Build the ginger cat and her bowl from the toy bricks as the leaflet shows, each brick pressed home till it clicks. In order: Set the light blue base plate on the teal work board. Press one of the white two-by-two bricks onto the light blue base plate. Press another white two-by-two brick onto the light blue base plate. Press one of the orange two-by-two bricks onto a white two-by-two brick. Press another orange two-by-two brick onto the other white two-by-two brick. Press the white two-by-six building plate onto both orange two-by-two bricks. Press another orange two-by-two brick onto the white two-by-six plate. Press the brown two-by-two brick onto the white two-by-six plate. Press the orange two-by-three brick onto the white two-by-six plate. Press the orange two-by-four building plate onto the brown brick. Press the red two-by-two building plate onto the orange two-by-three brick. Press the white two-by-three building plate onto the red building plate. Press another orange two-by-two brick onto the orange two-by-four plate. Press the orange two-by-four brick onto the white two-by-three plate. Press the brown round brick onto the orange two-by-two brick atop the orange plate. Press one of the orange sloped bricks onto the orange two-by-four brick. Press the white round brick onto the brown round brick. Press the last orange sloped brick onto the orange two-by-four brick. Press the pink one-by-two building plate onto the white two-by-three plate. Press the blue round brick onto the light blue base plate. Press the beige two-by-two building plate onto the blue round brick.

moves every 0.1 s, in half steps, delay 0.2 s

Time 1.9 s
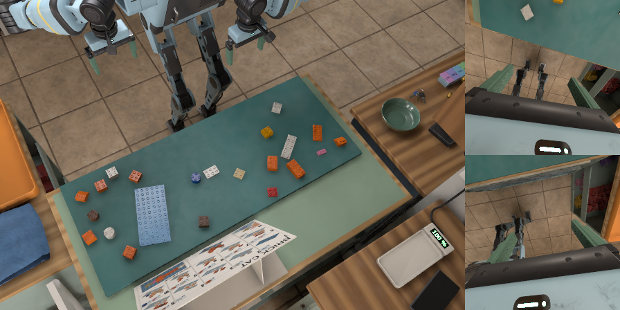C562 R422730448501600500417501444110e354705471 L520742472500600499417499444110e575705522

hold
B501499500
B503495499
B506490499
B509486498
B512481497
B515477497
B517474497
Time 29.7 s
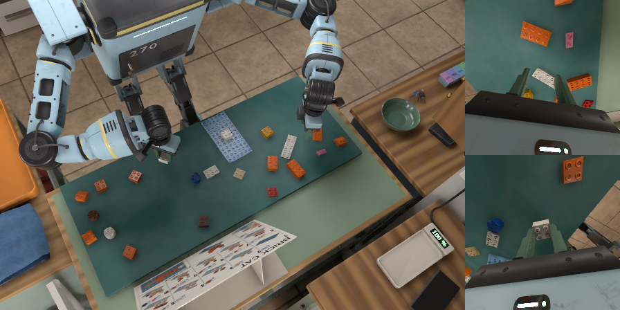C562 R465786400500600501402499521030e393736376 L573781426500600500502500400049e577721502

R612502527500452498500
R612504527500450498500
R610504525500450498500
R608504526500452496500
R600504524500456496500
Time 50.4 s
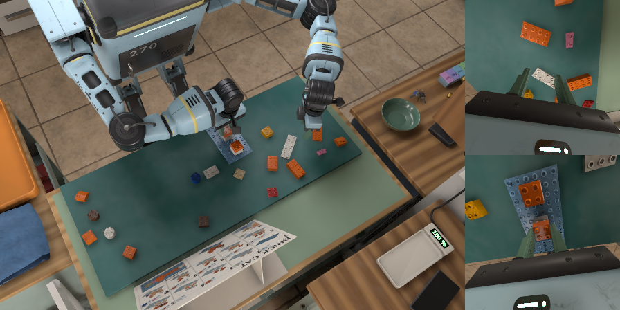C562 R506789425499600501414500448030e437735392 L573781426500600500502500400049e577721502

R500516500
R500520500
R500524500
hold
hold
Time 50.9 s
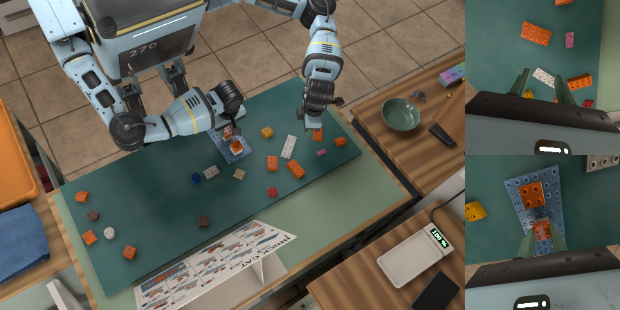C562 R507790424500600500414500448030e437735393 L573781426500600500502500400049e577721502

hold
hold
R500524500
R500524500500500502500
hold
R500522500
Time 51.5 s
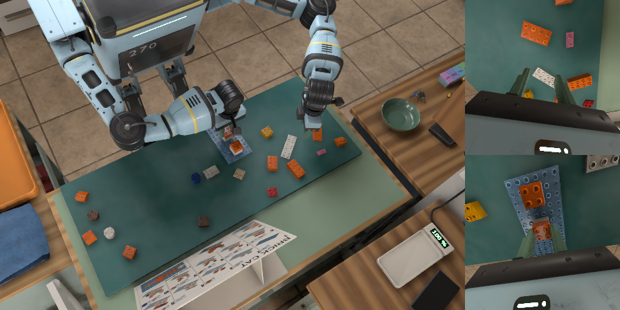C562 R507790424499600500414499448030e438735393 L573781426500600500502500400049e577721502

R500512500
R500502498502500500511
R500500498
hold
hold
hold
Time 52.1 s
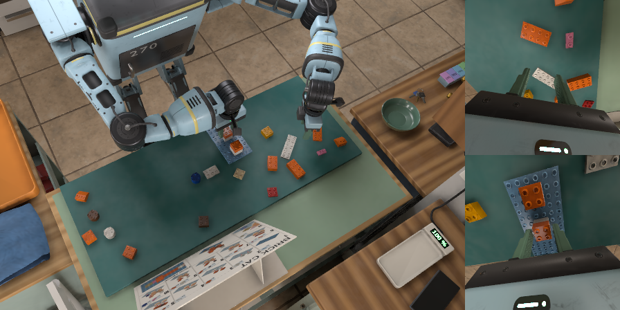C562 R507790424499600501414500448041e437735393 L573781426500600500502500400049e577721503

hold
R500486500 L498504498500490500500
R498470496500502500508 L494506496500478500500
R486456479498506500500 L487508493500462498500
R470450456498510500500 L481512489500446498500
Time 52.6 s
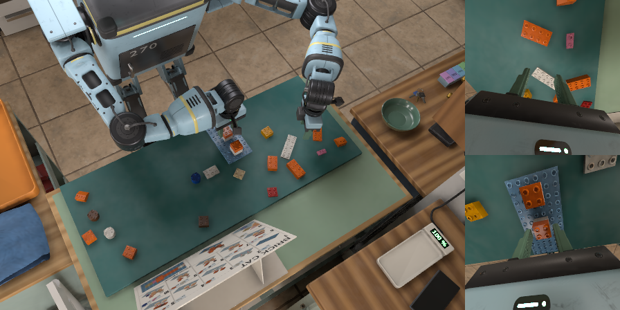C562 R506785424499600501414500449049e437734392 L572781425500600500514500401049e577722502

R452470430500516500500 L479516488500434500500
R441496410502520500500 L479518488500428500500
R436508405502522502500e417510462 L479518488500426500500
R436510403500522502500 L477516486500426500500
R436512405498522500500 L479516488500430498500
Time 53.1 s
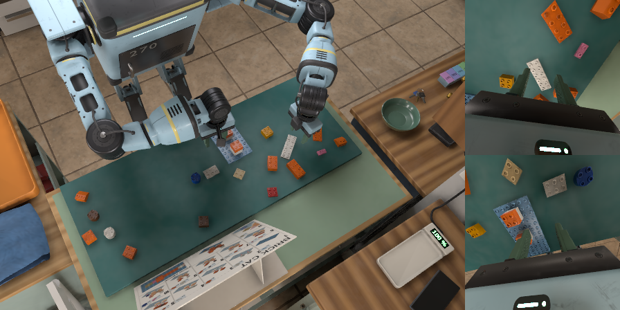C562 R491781402499600501406500465049e421731381 L566786422500600500571500430049e576725498

R436510405498524500500 L481514489500438498500
R434510403500524500500 L487510493500454500500
R436512403500522500500 L494506496500472500500
R436512403500522502500 L496502498500488500500
R438510405500522502500
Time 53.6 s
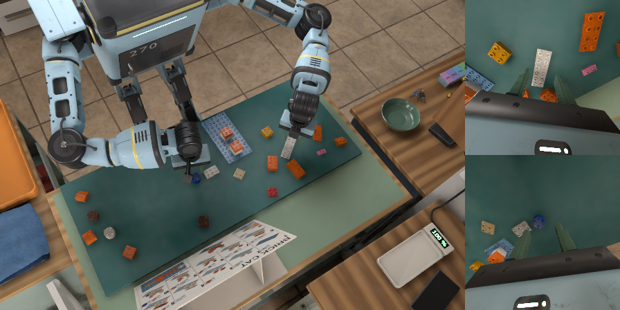C562 R475783377500600501401500484049e399731375 L563788420500600500594500467049e574728495

R436510403500524500500
R436510403498524500500
R436510403498522500500
R436510405500522500500
R436512403500522500500
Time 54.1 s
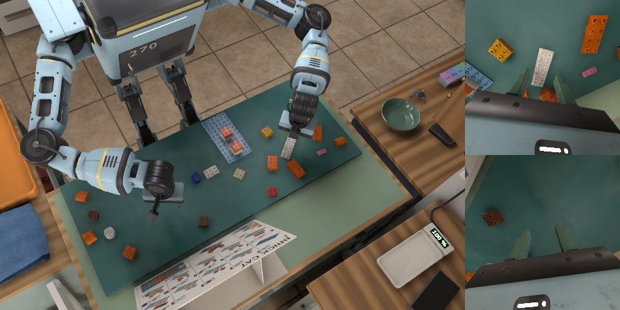C562 R457786350500600501400500506049e385729374 L562788420500600500595500467049e574728495

R438510405498522500500
R443508412498522500500
R450508422498518500500
R464506445498512500500
R479504468500508500500
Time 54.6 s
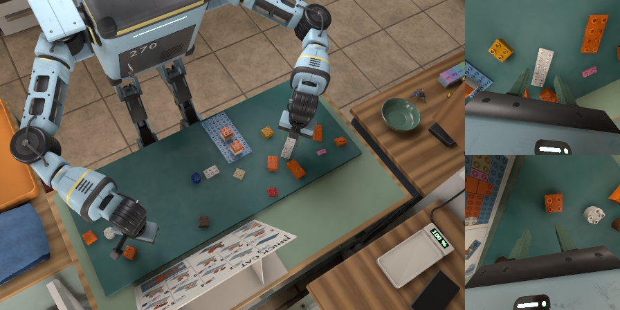C562 R440788325500600501404500527049e381728374 L562788420500600500595500467049e574728495

R491500485
hold
hold
hold
hold
hold
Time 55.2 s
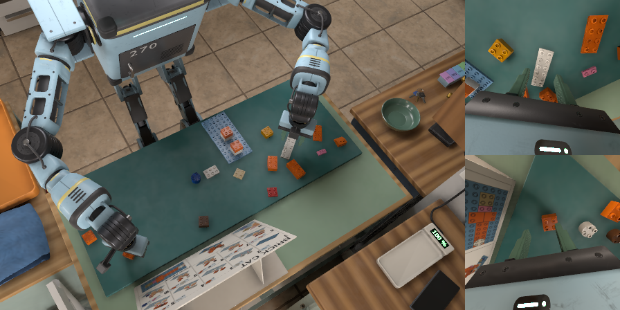C562 R437788321501600501405500530049e382728374 L563788420500600500595500467049e574728495

L498510498e500496498
L498522498500502500500
R500502500 L498532496500504500500
L496540498500504500500
L498534498
L500524500
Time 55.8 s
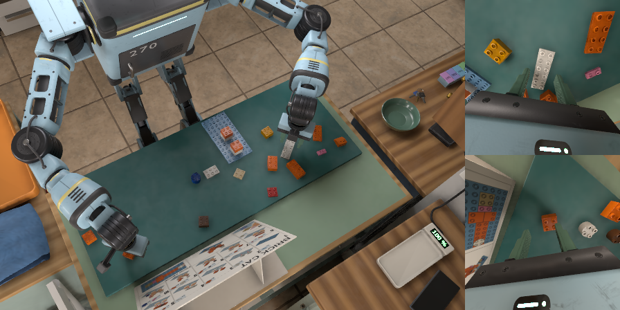C562 R437788321500600501405500530049e382728374 L562795419500600500594500465049e573730494

L500512500
hold
hold
L500500500500500500469
hold
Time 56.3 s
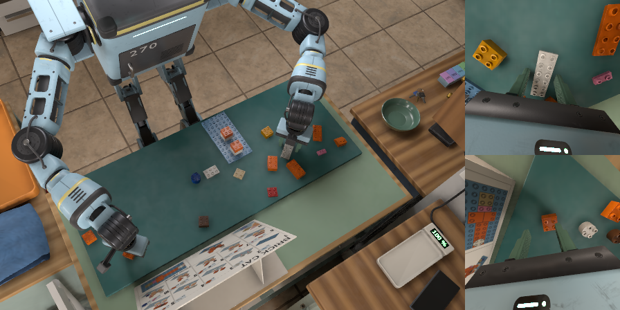C562 R437788321500600501405500530049e382728374 L562798419500600500594500465049e573732494

hold
hold
hold
hold
L500486500
L496470498500506500500
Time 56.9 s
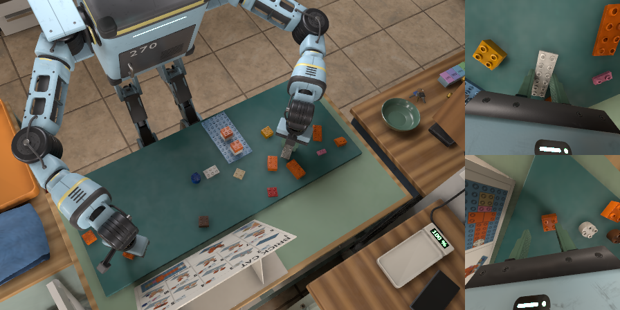C562 R437788321500600501405500530049e382728374 L562798419500600500594500465031e573732494

L478458500500526500500
L460458503500548500500
L448466504500564500500
L440476505502574502500
L438482503502578502500
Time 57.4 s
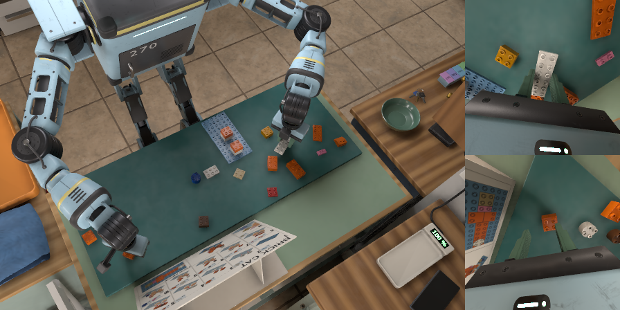C562 R437788321500600501405500530049e382728374 L554788419501600500577499436031e574728494

L438482503500578502500
L438482503500576500500
L438484505500576500500
L436482503500578502500
L438482503500578502500e492484473
